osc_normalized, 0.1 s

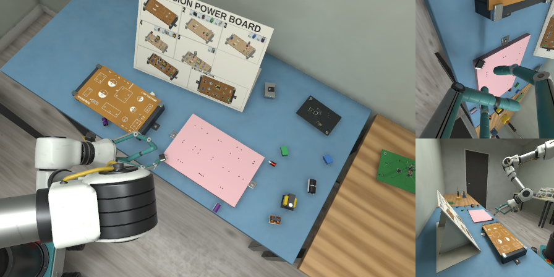R 304 -549 61, 18 -69 -70, 20 -67 72, 54, tips 0 51 156, 21 12 200, -21 12 200. Base. Camera 24 -688 983, 34 -3 -94, -1 -100 3

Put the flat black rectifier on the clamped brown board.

[-0.001, 0.002, -0.002, -0.007, -0.002, -0.002, 0.37, 0.000, 0.000, 0.000, 0.000, 0.000, 0.000, 0.000, 0.000, 0.000, 0.000, 0.000, 0.000]
